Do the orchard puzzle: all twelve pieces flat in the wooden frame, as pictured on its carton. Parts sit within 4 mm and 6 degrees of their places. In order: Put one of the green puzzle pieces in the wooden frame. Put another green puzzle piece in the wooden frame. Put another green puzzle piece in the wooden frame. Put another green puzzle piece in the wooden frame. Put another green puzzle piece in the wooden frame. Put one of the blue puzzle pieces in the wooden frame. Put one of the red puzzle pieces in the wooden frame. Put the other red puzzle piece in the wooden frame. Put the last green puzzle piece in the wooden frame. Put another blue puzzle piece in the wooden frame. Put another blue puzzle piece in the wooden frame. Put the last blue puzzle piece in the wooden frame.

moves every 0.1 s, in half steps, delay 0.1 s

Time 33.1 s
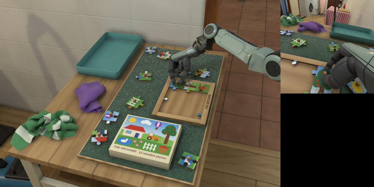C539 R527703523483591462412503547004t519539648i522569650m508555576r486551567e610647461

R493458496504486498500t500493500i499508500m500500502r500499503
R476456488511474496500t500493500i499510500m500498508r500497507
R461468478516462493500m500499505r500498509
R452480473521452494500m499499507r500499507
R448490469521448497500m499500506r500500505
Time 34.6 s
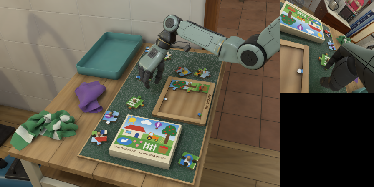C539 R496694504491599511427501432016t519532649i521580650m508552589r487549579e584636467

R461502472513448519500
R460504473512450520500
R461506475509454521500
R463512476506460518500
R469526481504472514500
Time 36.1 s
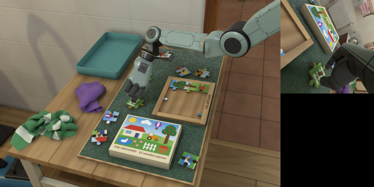C539 R479702494461592509477500403011t519536649i521579650m508552589r487549579e571626472

R500514500t500505500i500494500
R500510500t500505500i500494500
Rt500505500i501494500
Rt500505500i501493500
Rt500501499i500497499
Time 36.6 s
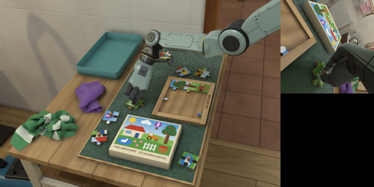C539 R479705494461592509477500403000t520543649i521572651m508553589r487549579e570625472

Rt501505498i501495498
Rt501509497i502492497m500500496r500500497
Rt501512497i502490497
Rm500500496r500500496
R501496498i501490497m500500496r500500497
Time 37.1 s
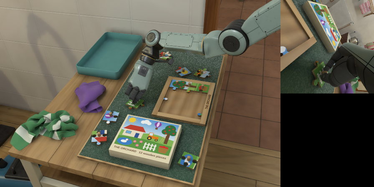C539 R479705494461592509477500403000t520544649i522570650m508553586r487549577e570625472

R501478498500506500500m500500496r500500497
R501458498500514500500m500500496r500500497
R508458499500522500500
R518466500500528500500m500500496r500501497
R524472500500532500500
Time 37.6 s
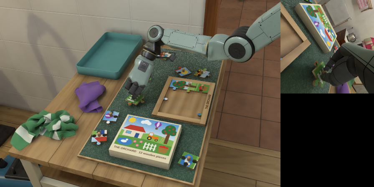C539 R481697494463592514465500406000t519544649i521570650m508553580r487549572e579634466

R530478499500540500500m500500497r500501497
R540486500500546500500m500501498r500501497
R548490499500550500500
R552496500500556500500
R552500500502560501500
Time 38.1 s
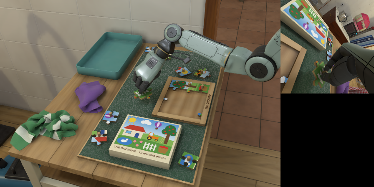C539 R492692495472592528429500429000t519544649i521570650m508554576r487551568e597646453

R552502500502562501500
R550500500500562500500
R548500502501560498500
R546502502501560498500
R546502502501560498500
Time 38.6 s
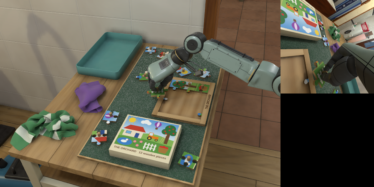C539 R507692495492592538402500481000t519544649i521570650m508554576r487551568e614652439

R544500504503560500500
R544502504503560500500
R546502502501560498500
R547502503501560498500
R547502506501560498500
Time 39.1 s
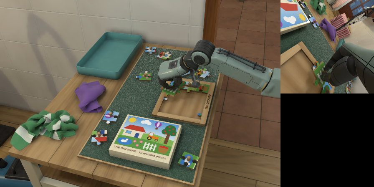C539 R520692496514592537407499537000t519545649i521570650m508554576r487551568e620653434

R549500507500562497500
R552500507500564497500
R550502506500562497500
R550502506500562497500
R550504506500562497500
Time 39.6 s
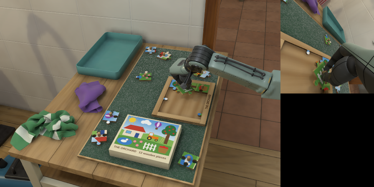C539 R535692497532592522444499583000t519545649i521570650m508554576r487551568e617652435

R550508506500562497500
R544516506500556497500t503510497r500501500
R537524506500548497500
R523534504498536496500
R509536502500524497500
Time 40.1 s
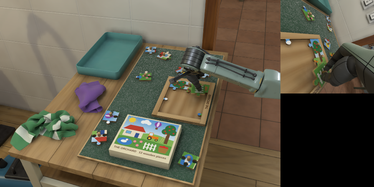C539 R548696498538592504492499600000t520544649i521570650m508554576r487551568e612652437

R503524500
hold
hold
hold
R498500499
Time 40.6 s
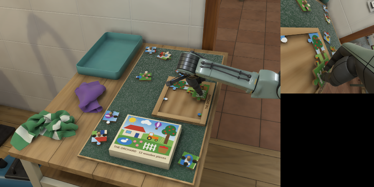C539 R548700498539592501500499600000t520544649i521570650m508554576r487551568e610651438

R497502497502502501500
R498506496
R500508497
R501510498501498498500
R502512501
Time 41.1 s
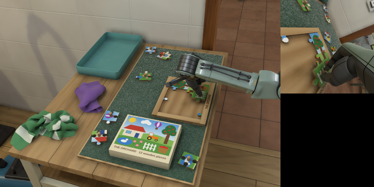C539 R548702498539592502500498600000t520544649i521570650m508554576r487551568e610651437

R502512501500498500500
R502506501
hold
hold
hold
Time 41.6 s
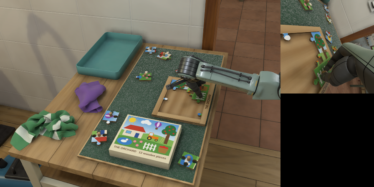C539 R548703498539592502499498600000t520544649i521570650m508554576r487551568e611651437

Rt501505498i501495498
R500502500t501500500i500500501
Rt500499500i500501500
R500500500
Rt500499500i500501499
R500494500t500499500i500501500
R499472502499500504500t500495500i499505500m500500501r500500501
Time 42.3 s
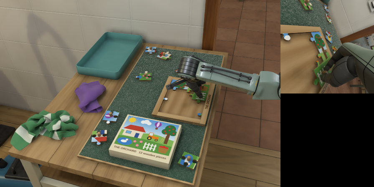C539 R548703498539592502499498600002t520542649i521573650m508554576r487551568e611652437

R492452506501500508500t500491500i499508500m500500502r500498505
R471452525500502516500t500490500i499508500m500499508r500499506
R447462547499502526500i499504500m500499505r500499506
R428478560500502531500m500499508r500499506
R420492566500504534500m500500506r500498505
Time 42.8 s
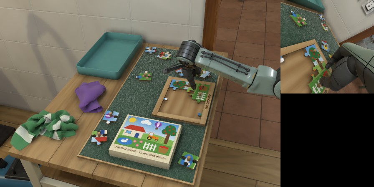C539 R537693507521598501501498600016t520532649i520581650m508552584r487549576e606650441

R419498567499504536500m500500506r500499504
R417500566500502537500
R417500566501502535500
R419500567501502535500
R419500567503504537500
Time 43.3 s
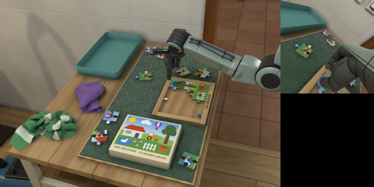C539 R512693525489599500504500600017t520531649i520581650m508552589r487548580e595646451

R419504565503504537500
R427510558503502534500
R437518552502502528500
R456534533502502523500
R476544519503502515500
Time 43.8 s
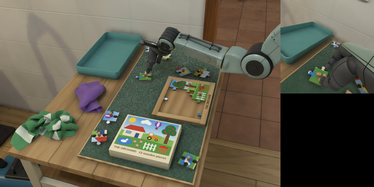C539 R493696540463593502506501600017t520531649i520581650m508552589r487548580e587640460

R491532508
R497510500500500503500
hold
hold
R500510497t500503500i501496500
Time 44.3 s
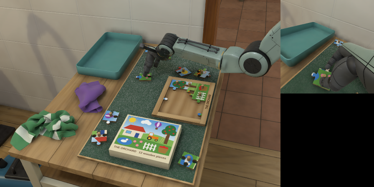C539 R491700541460591502506501600017t520531649i520581650m508552589r487548580e587640460

R500518497t500506500i501493500
R500520497i501493500
R500516497t499505500i500493500
R500510500t499505500i500493500
Rt500505500i501493500
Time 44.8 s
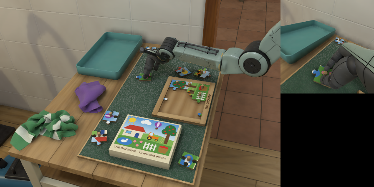C539 R491705541460591502506501600004t519539649i521571651m508552589r487548580e586640460

Rt500505500i501493500
Rt500502499i500497499
Rt501505498i501494497m500500499r500500499
Rt501510497i502491496m500500496r500500496
Rt501512496i502489496
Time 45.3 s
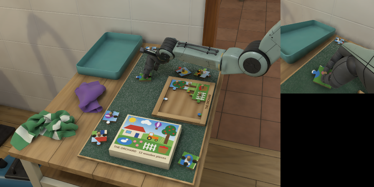C539 R491705541460591502506501600000t519541649i522567650m508552588r487548578e586640460

Rt501511497m500500496r500500496
R500494500m500500496r500500497
R501474498500496500500m500500496r500500497
R505454494500490500500m500500496r500501497
R520448480500480500500
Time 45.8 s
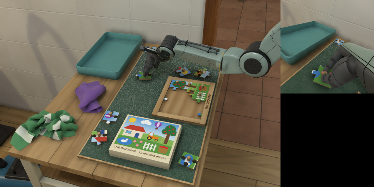C539 R492699540460591501503500600000t519541648i522567650m508553581r487549572e588641460

R535454465500470500500m500500496r500501497
R551468449500462500500
R567486434497456500500m500501497r500501497
R574498426497454500500
R573502423497452500500
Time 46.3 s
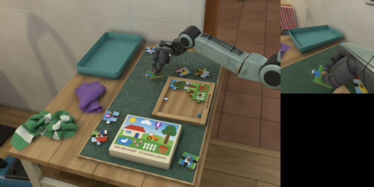C539 R507692525462592487468501595000t519542648i522567650m508554576r487551568e607649449

R575502422497452500500r500501499
R575502422497452500500
R575502422498450499500
R573500423498450499500
R572502425496452499500
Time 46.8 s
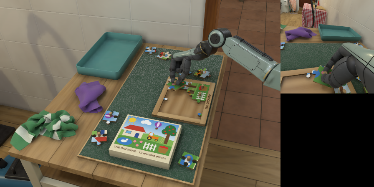C539 R528692502473592471429501570000t519541648i522567650m508554576r486551567e623653436

R568504426496452499500
R561510434497454497500
R552522445497460497500
R534534463498468499500
R514542483498478499500
